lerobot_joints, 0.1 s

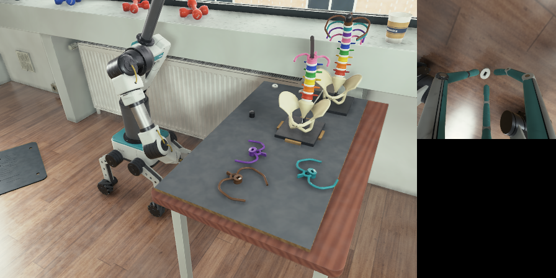R joints 57 12 -105 67 -150 53 -3, 297 15 41, -1 -1 -100, -1 -100 1, 42, tips 0 -27 200, 24 14 199, -24 14 200. Torso joints 38. Base. Camera 1208 -1212 1451, -43 71 -55, 87 49 -4
{"j1.pos": 56.7, "j2.pos": 11.6, "j3.pos": -105.1, "j4.pos": 66.8, "j5.pos": -150.0, "j6.pos": 52.8, "j7.pos": -2.9, "grip.pos": 24, "thumb_x.pos": 0.0, "thumb_y.pos": -27.5, "thumb_z.pos": 199.5, "index_x.pos": 23.6, "index_y.pos": 13.6, "index_z.pos": 199.3, "middle_x.pos": -23.6, "middle_y.pos": 13.6, "middle_z.pos": 199.6, "t1.pos": 38.2, "forward.pos": 0.0, "left.pos": 0.0, "turn_left.pos": 0.0}

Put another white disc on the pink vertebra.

{"j1.pos": 55.5, "j2.pos": 10.2, "j3.pos": -104.9, "j4.pos": 62.4, "j5.pos": -150.2, "j6.pos": 50.2, "j7.pos": -4.0, "grip.pos": 24, "thumb_x.pos": 0.0, "thumb_y.pos": -27.5, "thumb_z.pos": 199.5, "index_x.pos": 23.8, "index_y.pos": 13.6, "index_z.pos": 199.4, "middle_x.pos": -23.3, "middle_y.pos": 13.6, "middle_z.pos": 199.9, "t1.pos": 38.2, "forward.pos": 0.1, "left.pos": 0.0, "turn_left.pos": 0.0}
